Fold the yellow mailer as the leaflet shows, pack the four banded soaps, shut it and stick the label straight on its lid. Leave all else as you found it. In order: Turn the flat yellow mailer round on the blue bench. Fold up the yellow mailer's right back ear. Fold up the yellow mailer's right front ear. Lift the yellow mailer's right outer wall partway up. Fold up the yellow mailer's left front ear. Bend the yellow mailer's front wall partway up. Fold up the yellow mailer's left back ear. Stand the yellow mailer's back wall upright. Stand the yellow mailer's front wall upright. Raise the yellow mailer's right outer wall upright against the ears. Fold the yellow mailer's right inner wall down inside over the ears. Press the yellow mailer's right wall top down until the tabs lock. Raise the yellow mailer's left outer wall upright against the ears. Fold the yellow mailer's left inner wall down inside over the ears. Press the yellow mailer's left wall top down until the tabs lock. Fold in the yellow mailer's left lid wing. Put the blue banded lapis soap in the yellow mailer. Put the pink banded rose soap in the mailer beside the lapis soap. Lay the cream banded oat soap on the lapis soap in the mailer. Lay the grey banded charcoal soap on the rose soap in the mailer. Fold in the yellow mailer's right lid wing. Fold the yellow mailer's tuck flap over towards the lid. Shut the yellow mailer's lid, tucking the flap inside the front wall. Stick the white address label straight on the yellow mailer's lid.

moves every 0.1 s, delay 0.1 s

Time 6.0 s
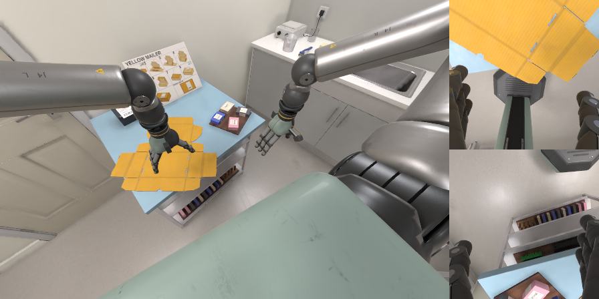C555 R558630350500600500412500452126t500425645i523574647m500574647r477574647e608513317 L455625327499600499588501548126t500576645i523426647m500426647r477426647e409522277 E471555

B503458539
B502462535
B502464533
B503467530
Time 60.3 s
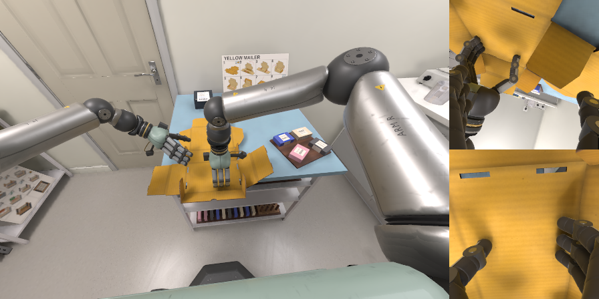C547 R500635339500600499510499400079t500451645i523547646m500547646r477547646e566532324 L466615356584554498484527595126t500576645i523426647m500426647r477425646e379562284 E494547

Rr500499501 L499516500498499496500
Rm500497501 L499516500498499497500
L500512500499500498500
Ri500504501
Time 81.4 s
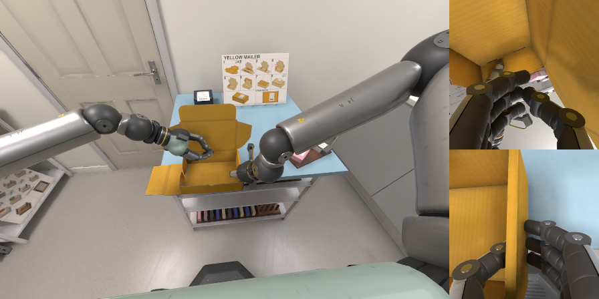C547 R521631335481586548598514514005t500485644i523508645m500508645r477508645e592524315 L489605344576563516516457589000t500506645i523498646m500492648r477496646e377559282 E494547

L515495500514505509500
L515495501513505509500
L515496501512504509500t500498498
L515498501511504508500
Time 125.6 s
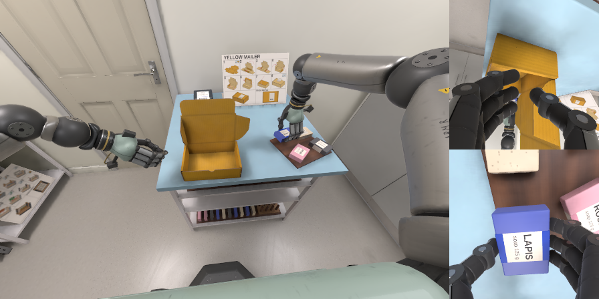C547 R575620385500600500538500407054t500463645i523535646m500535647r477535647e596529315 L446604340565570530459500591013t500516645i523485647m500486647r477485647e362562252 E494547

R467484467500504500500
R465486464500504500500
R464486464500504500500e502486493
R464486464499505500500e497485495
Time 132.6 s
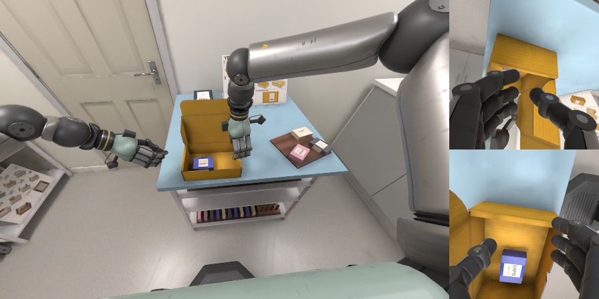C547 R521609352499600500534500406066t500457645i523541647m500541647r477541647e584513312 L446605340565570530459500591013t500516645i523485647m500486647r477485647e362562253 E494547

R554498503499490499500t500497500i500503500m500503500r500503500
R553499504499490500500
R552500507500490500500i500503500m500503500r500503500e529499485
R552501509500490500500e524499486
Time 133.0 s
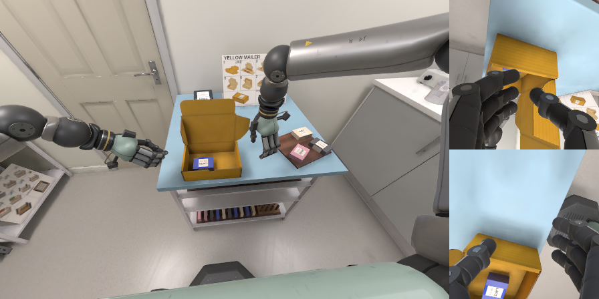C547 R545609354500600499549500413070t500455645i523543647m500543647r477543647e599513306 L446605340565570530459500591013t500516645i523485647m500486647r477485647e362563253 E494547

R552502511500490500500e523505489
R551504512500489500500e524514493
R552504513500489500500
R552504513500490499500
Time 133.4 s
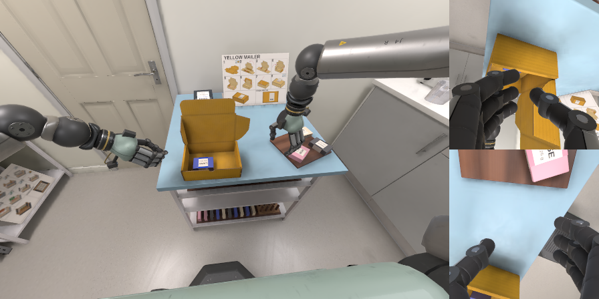C547 R564610359499600499561500420072t500454645i523544647m500544647r477544647e608515302 L446604340565570530459500591013t500516645i523485647m500486647r477485647e362562253 E494547

R551504513501490499500
R550503512501489500500e514512496
R537502508501492500500e510512499
R516502503
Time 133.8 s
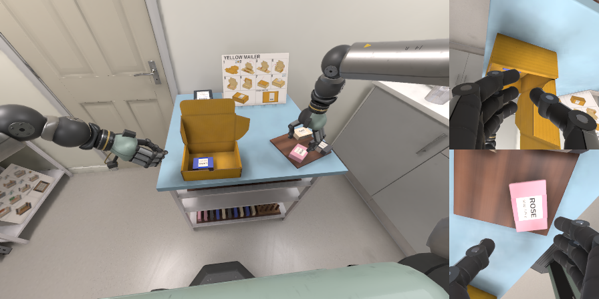C547 R589612365499600500573500432072t500454645i523544647m500544647r477544647e616521298 L446605340565570530458500591013t500516645i523485647m500486647r477485647e362562253 E494547

R503500500
R499498499500500499500
hold
hold
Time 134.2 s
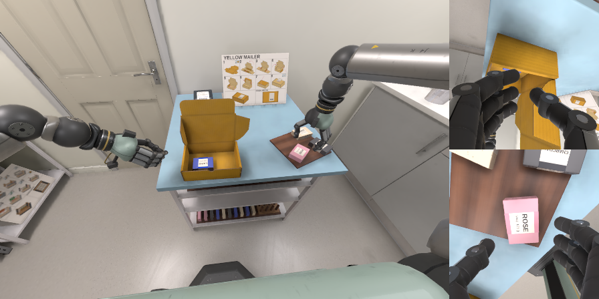C547 R591612366500600500574500433072t500454645i523544647m500544647r477544647e616521298 L446605340565570530458500591013t500516645i523485647m500486647r477485647e362562253 E494547

hold
R500516499
R499532499500501500500
R500536499e504525508
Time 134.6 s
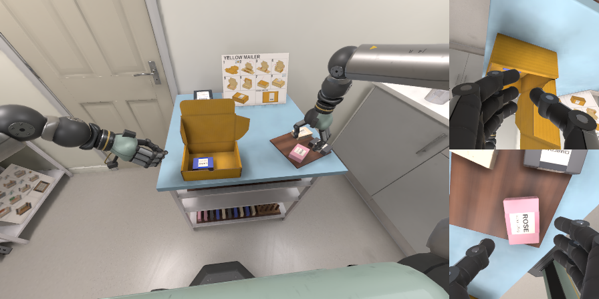C547 R591617366500600500574499433072t500454645i523544647m500544647r477544647e616524300 L446604340565570530458500591013t500516645i523485647m500486647r477485647e362562253 E494547

R500530499e505524506
R500524499e503520505
R500516499501500501500e502515504
R500508499e501510503
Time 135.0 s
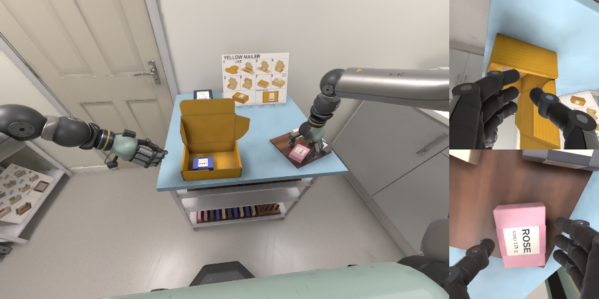C547 R591630366500600500574500432072t500454645i523544647m500544647r477544647e618533302 L446604340565570529458500591013t500516645i523485647m500486647r477485647e362562253 E494547

R500502499
hold
Rt500501500i500498500m500499500r500498500
Rt500505500i500495500m500495500r500495500
Rt500508500i500491500m500492500r500491500
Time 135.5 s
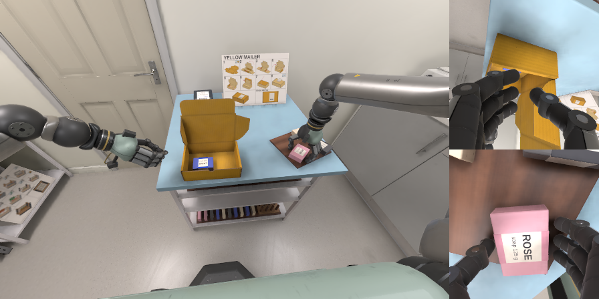C547 R591632366500600500574500432070t500455645i523543647m500543647r477543647e619534302 L446604340565570530458500591013t500516645i523485647m500486647r477485647e362562253 E494547

Rt500511500i500489500m500489500r500489500
Rt500512500i500488500m500488500r500488500
Rt500504500i500493500m500493500r500493500
Rt500505499i500499500m500500499r500499500
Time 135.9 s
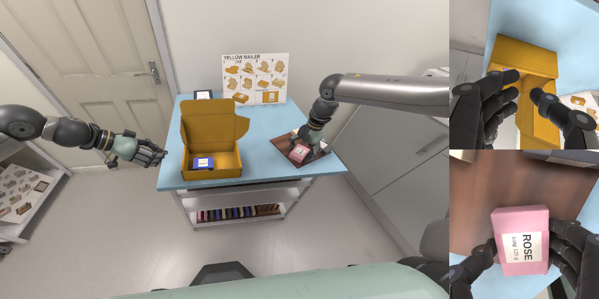C547 R591632366499600500574501432055t500461645i523535647m500535647r477535647e619534302 L446604340565570530458500591013t500516645i523485647m500486647r477485647e362562253 E494547

Rt500511498i500497499m500498499r500497499
Rt500517497i500495499m500496499r500495499
Rt500515497m500494499
Rt500517496i500491498m500491498r500491498
Ri500490498r500490498
Rt500516497m500491499
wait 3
R500485499
R498472498500501500500
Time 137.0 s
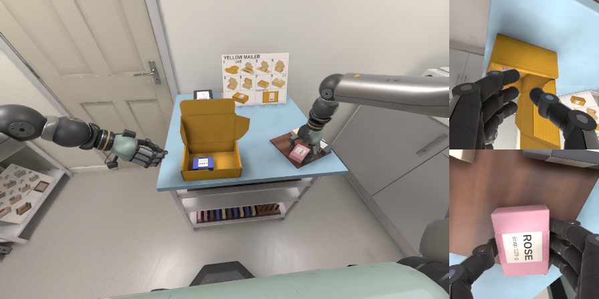C547 R591632366500600500574500432053t500463645i523534647m500534647r477534647e619534302 L446604340565570530458500591013t500516645i523485647m500486647r477485647e362562253 E494547

R488470495500503500500
R476473493500506500500
R464479490500509499500
R455484487500511499500
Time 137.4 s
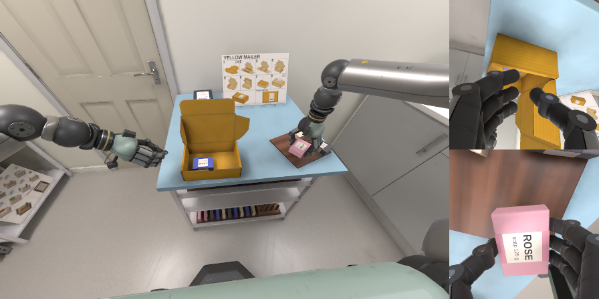C547 R584619364500600500569501428053t500463645i523534647m500534647r477534647e617528301 L446604340565570530458500591013t500516645i523485647m500486647r477485647e362562253 E494547

R452486486500512500500e480486510
R452486486500512500500e477482510
R452485486500512500500e475484511
R452486486499513501500e472482510
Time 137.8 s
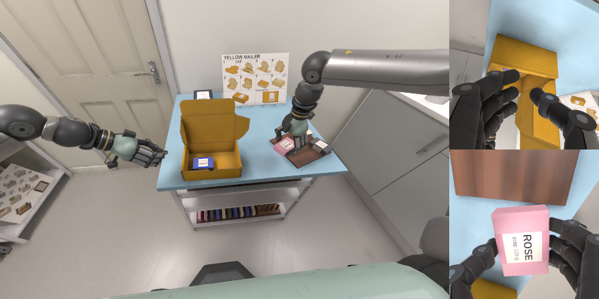C547 R566614359501600501557500418053t500463645i523534647m500534647r477534647e611523304 L446604340565570529459500591013t500516645i523485647m500486647r477485647e362562253 E494547

R453488489500513501500e470485510
R451490490500513500500e468491513
R450493492500512500500e466496515
R450495494500512500500e461494514
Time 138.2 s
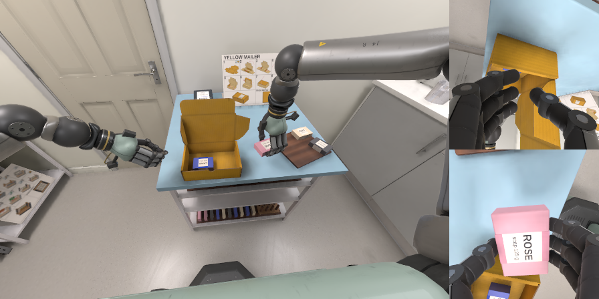C547 R541609354500600500538500407053t500463645i523534647m500534647r477534647e595516310 L446604340565570530458500591013t500516645i523485647m500486647r477485647e362562253 E494547

R451498496500512501500e458492511
R450500498500513501500e457497511
R450501499500513500500e456504513
R451503499500512500500e456507512
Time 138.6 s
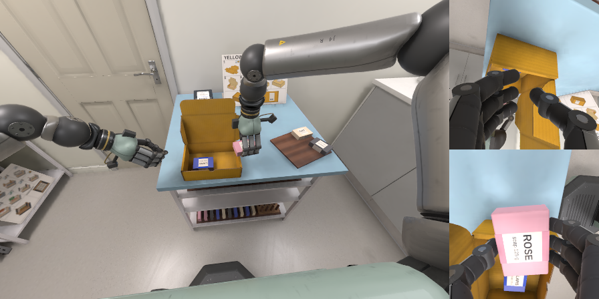C547 R519608353500600500519500402053t500463645i523534647m500534647r477534647e576515315 L446604340565570530458500591013t500516645i523485647m500486647r477485647e362562253 E494547

R463510499500509500500
R477515499501505501500
R491510499501502501500
R499503499
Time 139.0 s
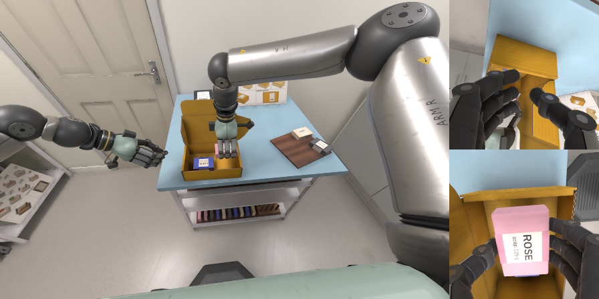C547 R504614353500600500508500400053t500463645i523534647m500534647r477534647e567519318 L446605340565570529458501591013t500516645i523485647m500486647r477485647e363562253 E494547

hold
hold
R501509499
R502520499
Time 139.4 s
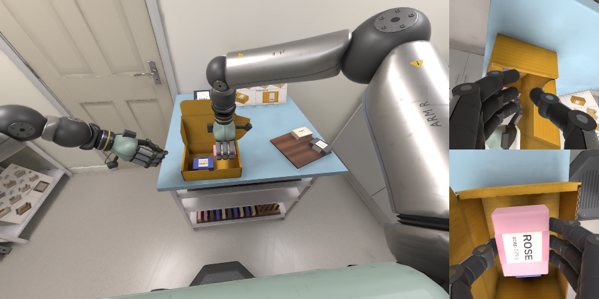C547 R504614353500600500508500400053t500463645i523534647m500534647r477534647e566520319 L446605340565570530459500591013t500516645i523485647m500486647r477485647e362562253 E494547

R502528498
R502529499
R501526499
R501521499
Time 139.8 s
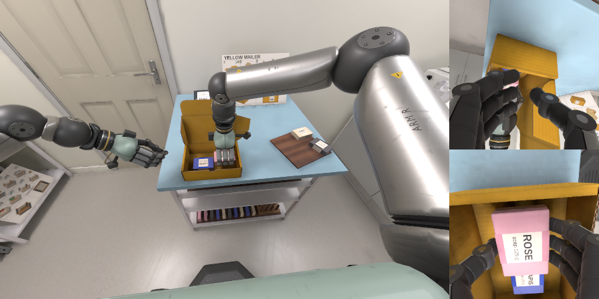C547 R504627353500600500508500400053t500463645i523534647m500534647r477534647e566528321 L446605340565570529458500591013t500516645i523485647m500486647r477485647e362562253 E494547

R501515499
R501510498
hold
hold
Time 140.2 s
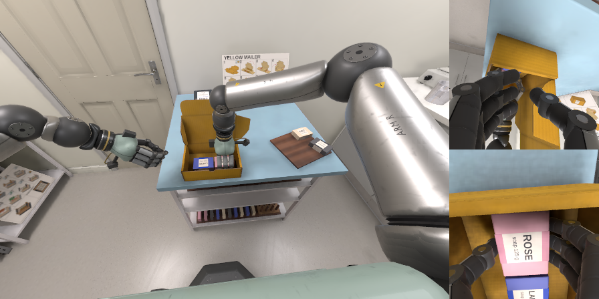C547 R504633353500600500508500400053t500463645i523534647m500534647r477534646e565531322 L446605340565570530458500591013t500516645i523485647m500486647r477485647e363562253 E494547

R501500499t500512498i500493499m500494499r500493499
Rt500504500i500498500m500498500r500498500
Rt500499500i500501500m500501500r500501500
hold
Rt500499500i500501500m500501500r500501500
Ri500501500m500501500r500501500
Rt500497500i500503500m500503500r500503500
Rt500494500i500506500m500506500r500506500
Ri500505500
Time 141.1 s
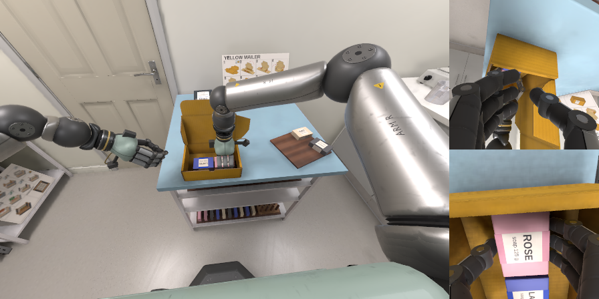C547 R504633353500600500508500400059t500460645i523537647m500537647r477537647e565531323 L446605340565570530458500591013t500516645i523485647m500486647r477485647e363562253 E494547

Rt500497500
hold
Rt500501500
R502497499
R502487499
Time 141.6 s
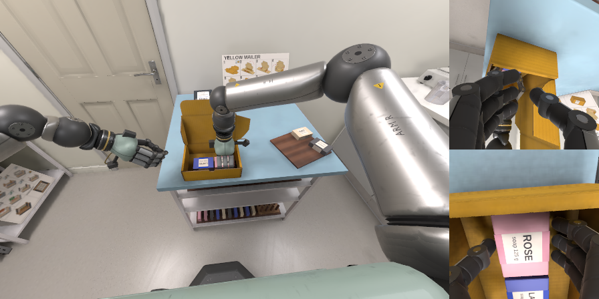C547 R504633353500600500508500400067t500456645i523541647m500542647r477542647e565531323 L446605340565570530459500591013t500516645i523485647m500486647r477485647e363562253 E494547

R501474499
R501464499e501478492
R503459499
R510462499
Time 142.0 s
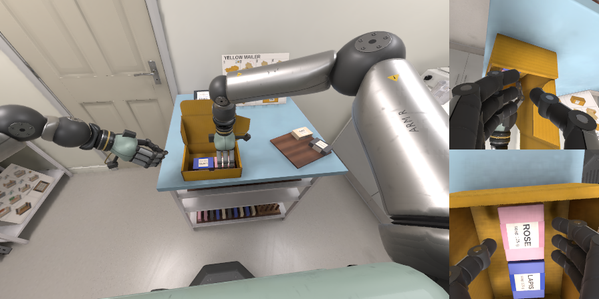C547 R504621353500600500508500400067t500457645i523541647m500542647r477542647e567522319 L446604340565570529458500591013t500516645i523485647m500486647r477485647e362562253 E494547

R519470499
R534481499500498499500
R546489499500497498500
R551494499500497497500
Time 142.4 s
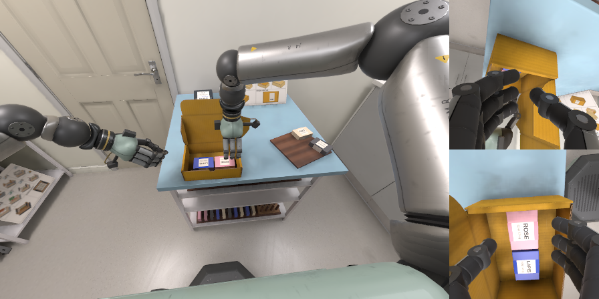C547 R515610353501600501510500400067t500457645i523541647m500542647r477542647e579516315 L446604340565570530459500591013t500516645i523485647m500486647r477485647e363562253 E494547

R551496501501497497500e530493489
R549497505501496497500
R549496509500496497500t500498500i500502500m500502500r500502500
R547498514500497497500t500497500i500503500m500503500r500503500
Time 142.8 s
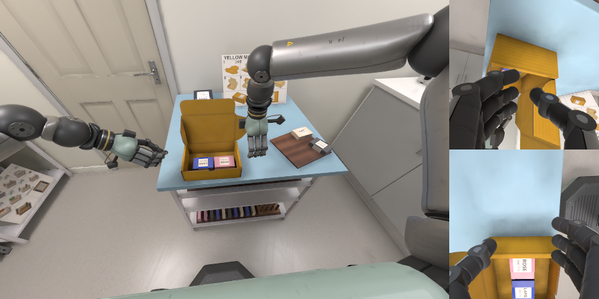C547 R537608355505600502515501401067t500457645i523541647m500542647r477542647e591514310 L446604340565570530459500591013t500516645i523485647m500486647r477485647e362562253 E494547

R545499519501497497500i500503500
R543501523501497497500
R543501527501497497500
R542502529501497497500e499502502
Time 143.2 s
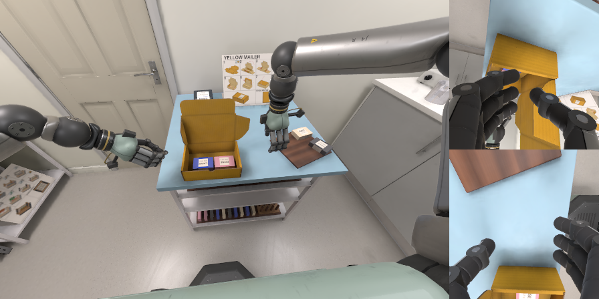C547 R557609364509600503520501402072t500454645i523544647m500544647r477544647e597515308 L446605340565570530458500591013t500516645i523485647m500486647r477485647e362562253 E494547

R541502529501497497500e495503504
R541501530501496497500e494506506
R540502529501496498500e494508507
R541502530501497498500e490509509
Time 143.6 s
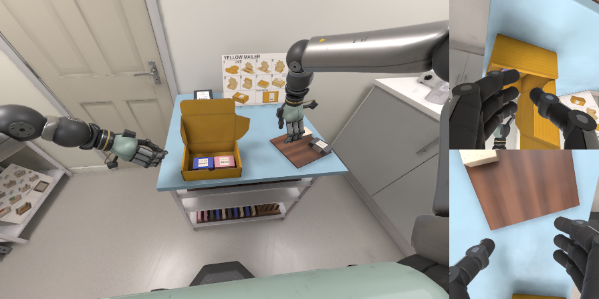C547 R573609376513599503525500403072t500454645i523544647m500544647r477544647e596516309 L446604340565570530458500591013t500516645i523485647m500486647r477485647e362562253 E494547

R541501530501497497500e489515512
R540501530502497497500e488520515
R540502529502497497500e484522516
R538502527501497497500e478527518
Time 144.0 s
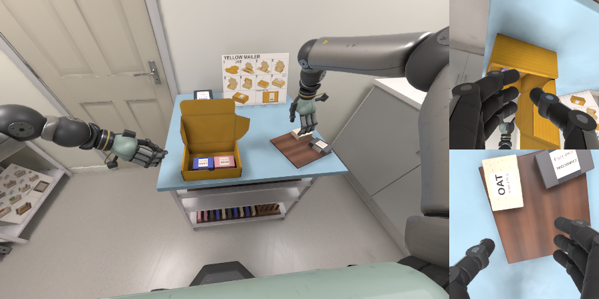C547 R593610391516599505530500404072t500454645i523544647m500544647r477544647e591524315 L446604340565570530458500591013t500516645i523485647m500486647r477485647e362562253 E494547

R534502524501497498500e475532519
R525501518501498498500e475530516
R511499508e485516508
Re494506503
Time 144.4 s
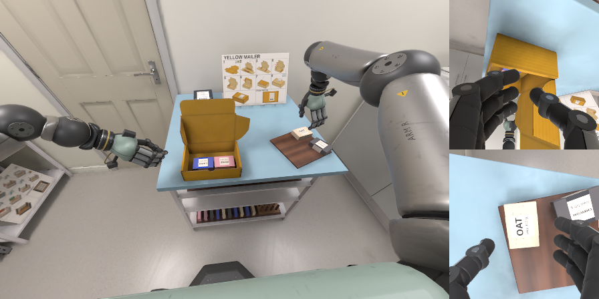C547 R606612400519598506533500406072t500454645i523544647m500544647r477544647e582534321 L446604340565570530458500591013t500516645i523485647m500486647r477485647e362562252 E494547

hold
hold
R501517497500499502500
R501533496499498504500
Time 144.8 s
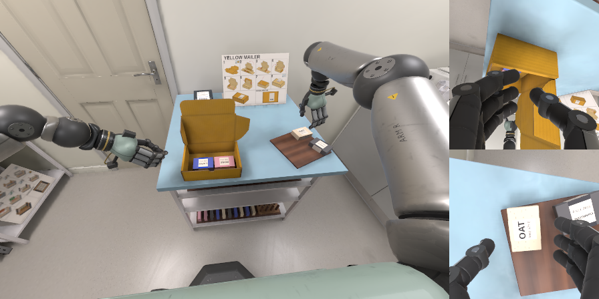C547 R606612401519598507533500406072t500454645i523544647m500544647r477544647e584535321 L446605340565570530458500591013t500516645i523485647m500486647r477485647e362562253 E494547

R502537495
R501530497500499502500e503522503
R500524497e499521503
R500518497e499517503
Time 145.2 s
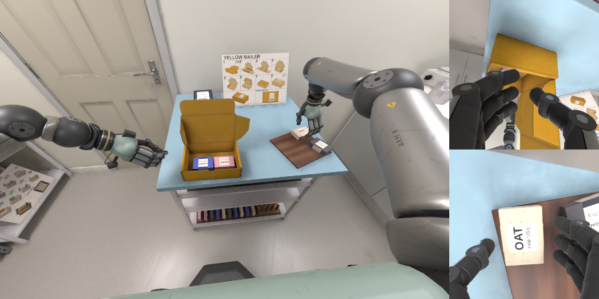C547 R606627400515599506535500406072t500454645i523544647m500544647r477544647e587543321 L446604340565570529458500591013t500516645i523485647m500486647r477485647e362562252 E494547

R500509498e497509502
R500502498
hold
Rt500501500i500498500m500498500r500498500
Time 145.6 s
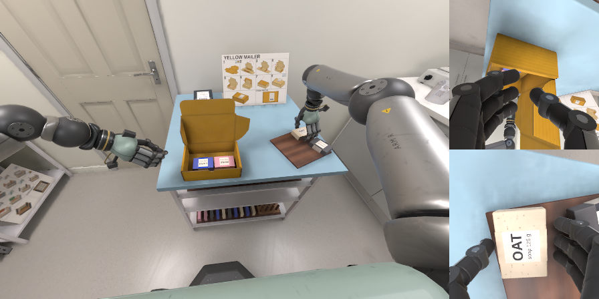C547 R606631400515599506535500406072t500454645i523544647m500544647r477544647e587545322 L446604340565570530458500591013t500516645i523485647m500486647r477485647e362562253 E494547

Rt500505500i500495500m500495500r500495500
Rt500508500i500491500m500491500r500491500
R501500498t500511500i500489500m500489500r500489500
Rt500512500i500488500m500488500r500488500
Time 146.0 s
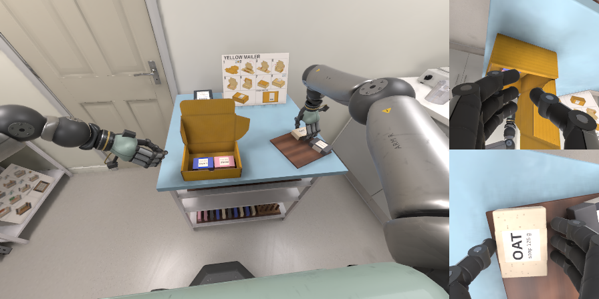C547 R606631400515599506535501406059t500460645i523537647m500537647r477537647e587545322 L446605340565570530458500591013t500516645i523485647m500486647r477485647e362562253 E494547

R500500497t500500499i500497500m500497500r500497500
Rt500503499r500501500
Rt500510498i500498499m500498499r500498499
Rt500517497i500495499m500495499r500495499
Ri500494499r500494499
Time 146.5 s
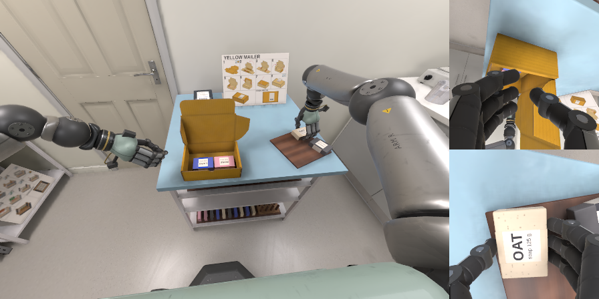C547 R606631400515599506535500406054t500463645i523535647m500535647r477535646e587545322 L446605340565570529458500591013t500516645i523485647m500486647r477485647e362562252 E494547

Rt500517497i500491499m500491499r500491499
Rt500516497
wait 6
R500499497
hold
hold
hold
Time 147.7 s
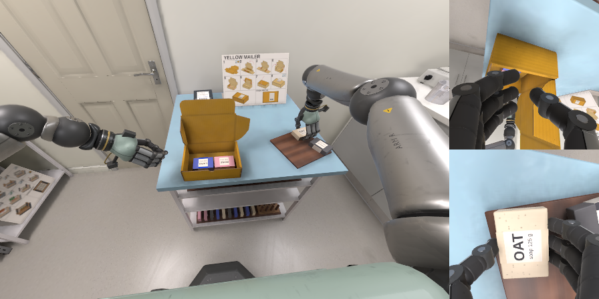C547 R606631400515599506535500406054t500463645i523534647m500534647r477534647e587545322 L446605340565570530458500591013t500516645i523485647m500486647r477485647e362562253 E494547

R500485497
R498471496
R489470490500501500500
R478477481500502500500
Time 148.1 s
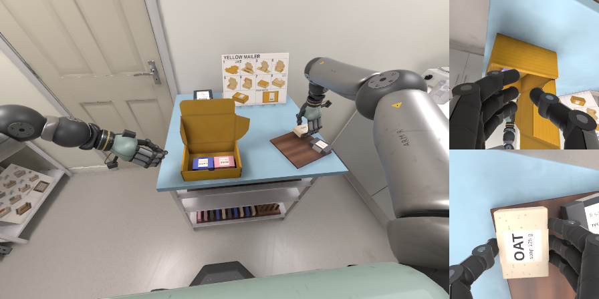C547 R604622398515599506535500406054t500463645i523534647m500534647r477534647e589538320 L446605340565570529459500591013t500516645i523485647m500486647r477485647e362562252 E494547

R468483474500503500500
R461487469500503500500
R458490467500503500500
R457490467500503500500e505484492
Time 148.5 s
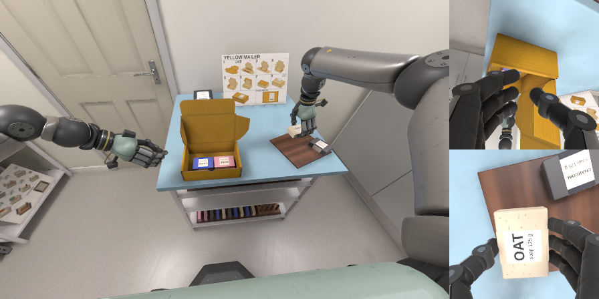C547 R588617386515599506531501405054t500463645i523534647m500534647r477534647e599529314 L446604340565570530459500591013t500516645i523485647m500486647r477485647e362562253 E494547

R457491467499503500500e497481494
R457491467499503500500e492479495
R457491467499503501500e491483497
R459491468499503501500e488484498
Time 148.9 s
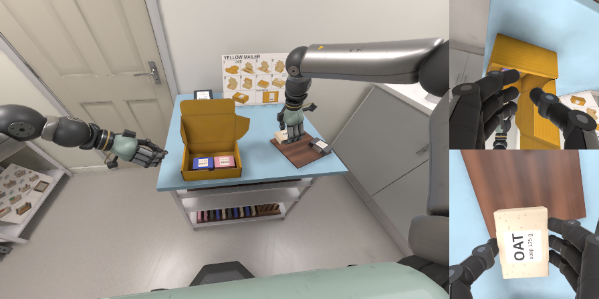C547 R569613372516599505526501404054t500463645i523534647m500534647r477534647e598520311 L446604340565570529459500591013t500516645i523485647m500486647r477485647e362562253 E494547

R459490468499503500500e484483499
R458490469500503500500e480482499
R457492472500503501500e476483500
R456493475499503501500e474489503
